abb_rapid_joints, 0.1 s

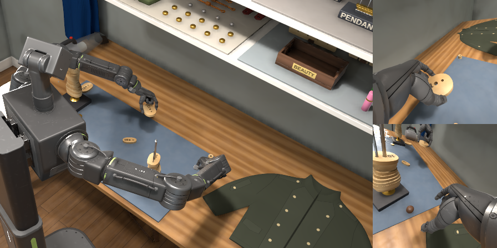R joints 81 59 -103 75 131 -50 -51, 539 -298 174, -19 15 -97, 62 78 0, 45, tips 13 0 105, 13 78 106, 6 36 62, -8 34 55, -18 33 50. L joints 73 45 -88 94 68 -38 49, 581 100 200, -10 -39 -92, -97 24 0, 34, tips 13 -8 105, 13 -71 105, 5 -38 53, -9 -35 47, -18 -35 43. Torso joints 802. Base. Camera -374 -1066 1596, 52 50 -70, 76 -64 11
T_ROB_R: MoveAbsJ [81.0,58.9,-102.7,75.3,131.2,-50.4,-51.5], vmax, fine, tool0;
T_ROB_R: g_MoveTo 44.6;
T_ROB_R: Set_thumb [12.5,0.1,104.8];
T_ROB_R: Set_index [12.6,78.5,105.6];
T_ROB_R: Set_middle [5.6,36.2,62.3];
T_ROB_R: Set_ring [-8.3,34.1,55.2];
T_ROB_R: Set_little [-17.8,33.0,49.7];
T_ROB_L: MoveAbsJ [72.6,44.6,-88.0,93.8,68.0,-38.2,48.9], vmax, fine, tool0;
T_ROB_L: g_MoveTo 33.5;
T_ROB_L: Set_thumb [12.9,-8.2,104.5];
T_ROB_L: Set_index [13.0,-71.0,105.3];
T_ROB_L: Set_middle [5.2,-37.6,52.6];
T_ROB_L: Set_ring [-8.7,-35.4,47.3];
T_ROB_L: Set_little [-18.3,-35.1,43.2];
Set_torso [802.4];
Set_base [0.0,0.0,0.0];

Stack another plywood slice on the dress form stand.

T_ROB_R: MoveAbsJ [81.1,59.0,-102.7,75.4,131.2,-50.4,-51.5], vmax, fine, tool0;
T_ROB_R: g_MoveTo 44.1;
T_ROB_R: Set_thumb [12.5,0.2,104.8];
T_ROB_R: Set_index [12.6,78.6,105.6];
T_ROB_R: Set_middle [5.6,37.1,61.5];
T_ROB_R: Set_ring [-8.4,34.1,54.4];
T_ROB_R: Set_little [-17.6,33.1,49.8];
T_ROB_L: MoveAbsJ [78.4,41.8,-87.4,98.5,76.9,-43.2,42.3], vmax, fine, tool0;
T_ROB_L: g_MoveTo 18.1;
T_ROB_L: Set_thumb [13.8,-24.6,102.6];
T_ROB_L: Set_index [14.3,-54.2,103.4];
T_ROB_L: Set_middle [5.2,-37.4,52.5];
T_ROB_L: Set_ring [-8.9,-35.3,47.2];
T_ROB_L: Set_little [-17.9,-34.7,43.5];
Set_base [0.1,0.0,0.0];
